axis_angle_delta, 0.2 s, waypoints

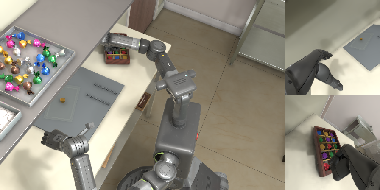R 514 -550 76, 0 1 -100, -34 -94 -1, 0, tips 22 45 80, 17 49 125, 6 44 75, -10 40 67, -22 39 61. L 495 238 267, 6 -17 -98, -94 33 -11, 96, tips 15 12 123, 21 -106 124, 4 -106 125, -13 -107 122, -28 -104 102. Base. Camera 157 868 1495, 5 -63 -77, -96 -24 13

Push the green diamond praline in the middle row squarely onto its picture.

right position: -0.3 -0.2 -0.4; rotation: -0.02 0.01 1.00 24.5; thumb: 0.0 0.0 0.0; index: 0.0 -0.1 0.0; middle: -0.1 0.0 0.1; ring: 0.0 0.0 0.0; little: 0.0 0.0 0.0
left position: 0.0 0.0 0.0; rotation: 0.58 0.68 0.46 0.2
base: 0.0 0.0 0.0
